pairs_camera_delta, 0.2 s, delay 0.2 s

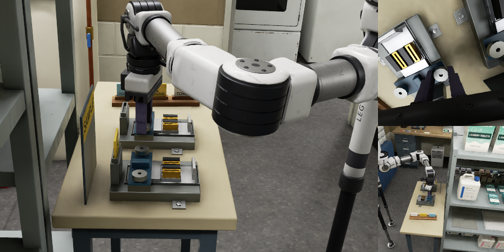R -94 -3 1030, -5 90 44, -20 43 -88, 26. Base. Camera 511, 5 -90 -44

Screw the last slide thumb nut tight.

position x=+0 y=+0 z=+0 rotation rx=+0.0 ry=+0.3 rz=+0.2 grip=+10 | base forward=+0 left=+0 turn_left=+0.0
